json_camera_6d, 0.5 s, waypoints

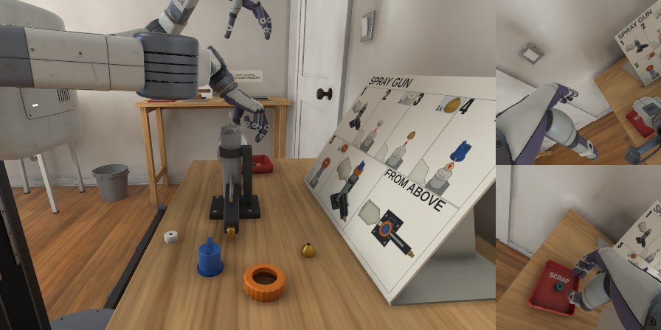R 6 -80 820, 1 95 31, 100 0 -2, 28, tips 15 25 124, 24 69 125, 6 68 125, -10 40 66, -22 40 58. L -1 -385 849, 1 95 31, -100 2 -3, 96, tips 15 12 123, 21 -106 124, 4 -106 125, -13 -107 122, -28 -104 102. Camera 276, -1 -95 -31
{"right": {"position": [0.006, -0.080, 0.820], "rotation": [0.022, -0.314, 0.949, 1.000, -0.002, -0.024], "gripper": 0.028, "thumb": [0.015, 0.025, 0.124], "index": [0.024, 0.069, 0.125], "middle": [0.006, 0.068, 0.125], "ring": [-0.010, 0.040, 0.066], "little": [-0.022, 0.040, 0.058]}, "left": {"position": [-0.001, -0.385, 0.849], "rotation": [0.036, 0.309, -0.950, -0.999, 0.018, -0.032], "gripper": 0.096, "thumb": [0.015, 0.012, 0.123], "index": [0.021, -0.106, 0.124], "middle": [0.004, -0.106, 0.125], "ring": [-0.013, -0.107, 0.122], "little": [-0.028, -0.104, 0.102]}}

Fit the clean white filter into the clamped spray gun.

{"right": {"position": [-0.020, -0.150, 0.726], "rotation": [0.147, -0.309, 0.940, 0.989, 0.040, -0.142], "gripper": 0.028, "thumb": [0.015, 0.025, 0.124], "index": [0.024, 0.069, 0.125], "middle": [0.006, 0.068, 0.125], "ring": [-0.010, 0.040, 0.066], "little": [-0.021, 0.039, 0.060]}, "left": {"position": [-0.001, -0.385, 0.848], "rotation": [0.036, 0.310, -0.950, -0.999, 0.018, -0.032], "gripper": 0.096, "thumb": [0.015, 0.012, 0.123], "index": [0.021, -0.106, 0.124], "middle": [0.004, -0.106, 0.125], "ring": [-0.013, -0.107, 0.122], "little": [-0.028, -0.104, 0.102]}}
